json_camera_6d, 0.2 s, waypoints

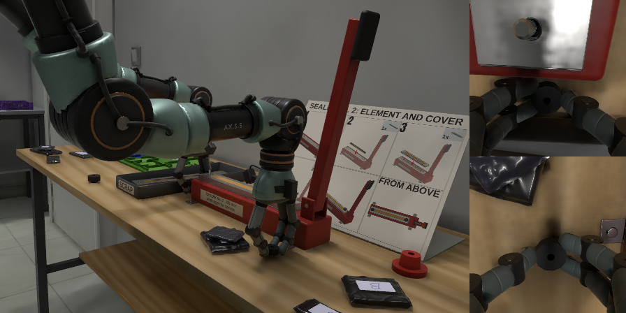R 66 163 747, -5 98 19, 76 -9 64, 18, tips 0 -17 144, 12 18 147, -12 18 146. L -113 82 1106, -4 98 20, -76 10 -64, 18, tips 0 19 145, 12 -16 146, -12 -16 146. Base. Camera 324, 4 -98 -19
{"right": {"position": [0.066, 0.163, 0.747], "rotation": [-0.643, -0.179, 0.745, 0.764, -0.090, 0.639], "gripper": 0.018, "thumb": [0.000, -0.017, 0.144], "index": [0.012, 0.018, 0.147], "middle": [-0.012, 0.018, 0.146]}, "left": {"position": [-0.113, 0.082, 1.106], "rotation": [0.647, 0.181, -0.741, -0.761, 0.098, -0.641], "gripper": 0.018, "thumb": [0.000, 0.019, 0.145], "index": [0.012, -0.016, 0.146], "middle": [-0.012, -0.016, 0.146]}, "base": [0.000, 0.000, 0.000]}

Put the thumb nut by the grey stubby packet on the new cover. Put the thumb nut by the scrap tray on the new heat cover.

{"right": {"position": [0.066, 0.156, 0.745], "rotation": [-0.647, -0.178, 0.742, 0.761, -0.094, 0.641], "gripper": 0.003, "thumb": [0.000, -0.007, 0.141], "index": [0.012, 0.009, 0.143], "middle": [-0.012, 0.009, 0.143]}, "left": {"position": [-0.113, 0.075, 1.104], "rotation": [0.647, 0.181, -0.741, -0.761, 0.097, -0.641], "gripper": 0.003, "thumb": [0.000, 0.007, 0.141], "index": [0.012, -0.007, 0.143], "middle": [-0.012, -0.007, 0.143]}, "base": [0.000, 0.000, 0.000]}
